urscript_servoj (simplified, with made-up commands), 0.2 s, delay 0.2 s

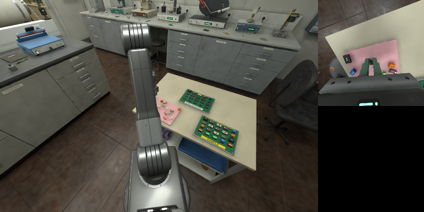R joints -6 51 86 0 42 -36, 576 -13 62, 0 0 -100, 67 -75 0, 12. Torso joints 408. Base. Camera -90 -7 737, 66 -6 -75, -9 -100 0
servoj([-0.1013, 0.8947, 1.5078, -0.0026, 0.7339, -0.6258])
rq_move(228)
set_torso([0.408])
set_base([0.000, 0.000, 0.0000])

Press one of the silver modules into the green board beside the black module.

servoj([0.0295, 0.9010, 1.4463, -0.0008, 0.7939, -0.1824])
rq_move(255)
set_base([0.000, 0.000, 0.0002])
